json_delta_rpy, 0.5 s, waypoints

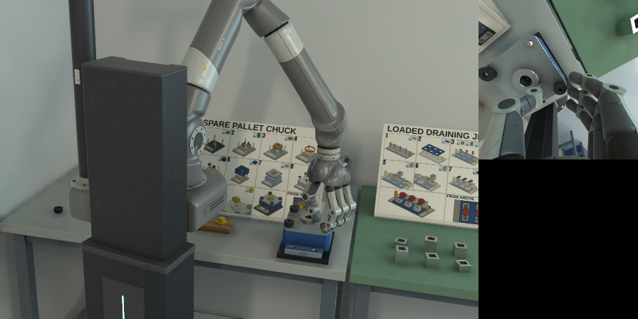R 366 -283 858, -2 -3 -100, -38 -93 4, 34, tips 0 -30 176, 30 27 178, 0 28 178, -30 28 178. Base. Camera -1125 -732 1575, 85 41 -34, 44 -90 3

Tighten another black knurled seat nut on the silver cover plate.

{"arm": {"position": {"x": -3.2, "y": -0.8, "z": -0.2}, "rotation": {"roll": 0.2, "pitch": -0.1, "yaw": 63.5}, "thumb": {"thumb_x": 0.0, "thumb_y": -0.1, "thumb_z": -0.1}, "index": {"index_x": 0.0, "index_y": -0.2, "index_z": 0.4}, "middle": {"middle_x": 0.0, "middle_y": -0.4, "middle_z": -0.1}, "ring": {"ring_x": 0.0, "ring_y": -0.5, "ring_z": 0.1}}, "base": {"forward": -0.1, "left": -0.1, "turn_left": 0.0}}
